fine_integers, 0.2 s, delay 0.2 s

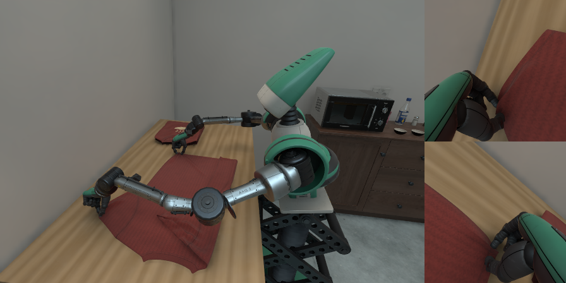R 614 -242 815, 0 0 -100, 100 0 0, 5, tips 15 32 123, 16 60 123, 7 44 71, -10 40 64, -21 40 58. L 749 293 813, 14 18 -97, -82 58 0, 2, tips 15 -34 122, 17 -60 123, 6 -44 70, -9 -40 62, -21 -39 56. Base. Camera 229 872 1434, 16 -89 -42, -98 -19 4
61352,-24189,81455,-22250,-22166,40,543,1544,3177,12274,1635,6047,12340,675,4394,7122,-980,4015,6361,-2102,3954,5750,74932,29261,81330,-13473,26041,1489,231,1517,-3434,12169,1654,-5969,12260,602,-4362,6953,-950,-4016,6198,-2058,-3944,5575,0,0,0

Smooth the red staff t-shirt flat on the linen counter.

61015,-24234,81149,-22245,-22184,41,0,1574,4032,12087,1678,5485,12197,678,4397,6665,-976,4016,5897,-2095,3969,5477,74623,29558,80982,-13474,26052,1482,0,1642,-4090,12060,1731,-5362,12181,608,-4356,6457,-944,-4056,5780,-2072,-3987,5258,3,-2,-1
